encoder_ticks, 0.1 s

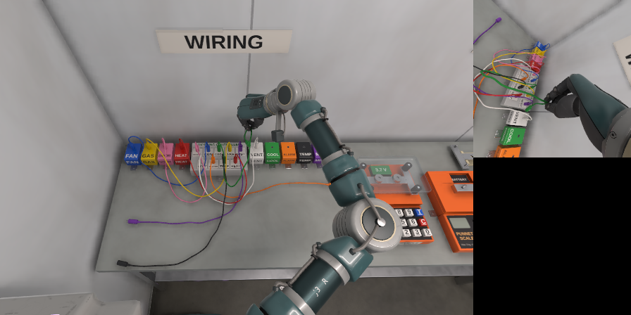R joints 94 53 -83 76 111 -66 -60, 647 -237 267, 27 -7 -96, 27 96 0, 0, tips 17 41 125, 25 50 126, 6 45 124, -10 43 56, -22 42 51. Torso joints 684. Base. Camera 114 -176 910, 54 -2 -84, -2 -100 1
3121,2655,1099,2913,3313,1296,1371,0,17,41,125,25,50,126,6,45,124,-10,43,56,-22,42,51,684,0,0,2048

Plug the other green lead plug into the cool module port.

3122,2655,1099,2913,3312,1296,1372,0,17,57,119,22,41,122,5,40,121,-11,43,56,-22,42,51,684,0,0,2048
